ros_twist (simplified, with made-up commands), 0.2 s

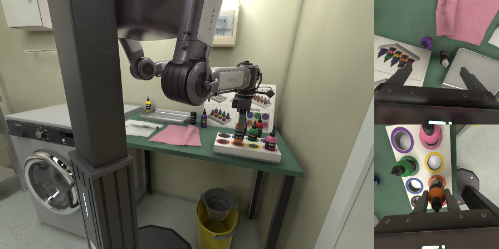R 366 -209 119, 0 0 -100, -93 -38 0, 36. L 541 138 165, 0 0 -100, -58 82 0, 110. Base. Camera -282 -457 343, 73 60 -32, 65 -76 4

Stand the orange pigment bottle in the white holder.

right_twist: {linear: {x: -0.002, y: -0.001, z: -0.015}, angular: {x: 0.00, y: 0.00, z: 0.00}}
right_gripper: {position: 0.032}
left_twist: {linear: {x: 0.000, y: 0.000, z: 0.000}, angular: {x: 0.00, y: 0.00, z: 0.00}}
left_gripper: {position: 0.110}
cmd_vel: {linear: {x: 0.000, y: 0.000}, angular: {z: 0.00}}
